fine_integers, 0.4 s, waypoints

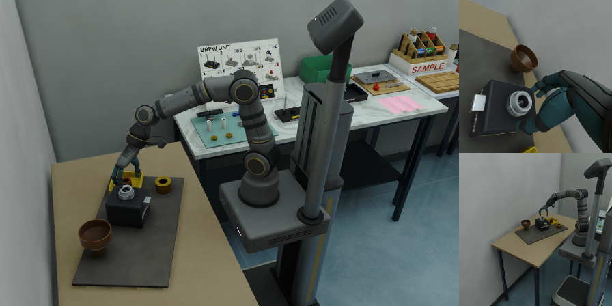R 494 -76 168, 1 0 -100, 90 44 1, 55, tips 12 5 105, 20 73 106, 5 72 106. Base. Camera 590 1037 1063, -30 -75 -59, -94 35 3
49404,-7557,16780,16525,26635,35,5509,1235,507,10486,2047,7310,10620,486,7243,10568,0,0,0

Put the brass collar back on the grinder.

38766,-15318,14421,11551,29191,34,6929,1244,-210,10473,1983,8059,10558,482,8024,10550,8,-4,-2
